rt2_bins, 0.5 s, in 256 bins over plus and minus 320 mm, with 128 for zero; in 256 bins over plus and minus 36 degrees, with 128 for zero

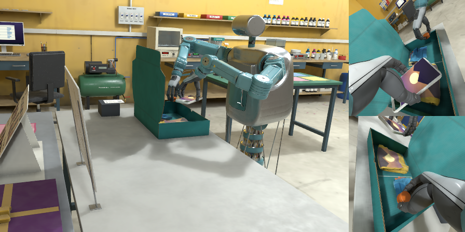R 481 -153 112, 0 0 -100, 72 69 0, 25, tips 15 25 124, 21 65 125, 4 65 125. L 493 134 185, 0 0 -100, -63 78 0, 73, tips 15 -3 124, 21 -91 125, 4 -92 125. Base. Camera 1158 1754 568, -33 -91 -27, -94 33 5

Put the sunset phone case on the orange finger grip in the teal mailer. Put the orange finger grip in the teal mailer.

0 130 128 110 128 128 138 227 128 128 128 128 128 128 128 128 128 133 121 124 127 127 89 99 128 128 128 128 128 128 128 128 128 128 128 128
